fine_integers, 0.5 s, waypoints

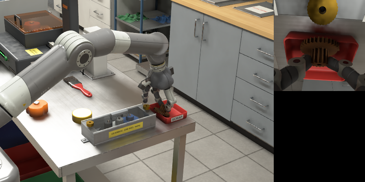R 849 84 53, 23 -1 -97, 4 100 0, 20, tips 0 -23 176, 30 95 176, 0 20 176, -30 95 176. Camera -233 -1142 919, 55 71 -44, 80 -60 2
84867,8415,5293,649,29115,-72,1978,0,-2295,17551,3034,9458,17610,0,2013,17650,-3034,9535,17631

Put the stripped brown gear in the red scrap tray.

84822,8350,4639,636,29118,-82,2314,0,-2559,17551,3034,9518,17591,0,2249,17662,-3034,9561,17621
